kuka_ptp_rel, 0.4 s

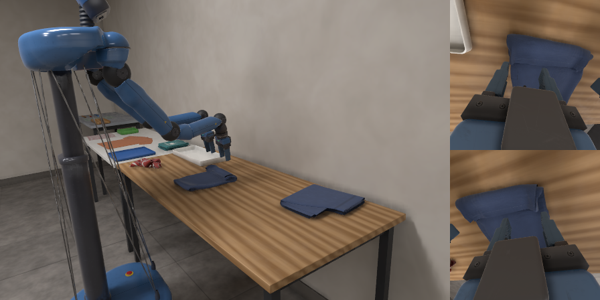R joints -10 33 65 3 -89 14, 654 -99 146, 15 8 -99, -6 -99 -9, 60. L joints -10 36 59 4 -87 7, 669 100 144, 14 -9 -99, -6 -99 9, 60. Torso joints 776. Base. Camera -248 -1608 628, 50 83 -24, 85 -52 -5

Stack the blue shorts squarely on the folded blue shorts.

R: PTP_REL {A1 -0.79, A2 -8.31, A3 18.12, A4 -0.75, A5 -8.74, A6 1.06}
L: PTP_REL {A1 -0.40, A2 -9.00, A3 19.99, A4 -0.19, A5 -9.85, A6 1.06}
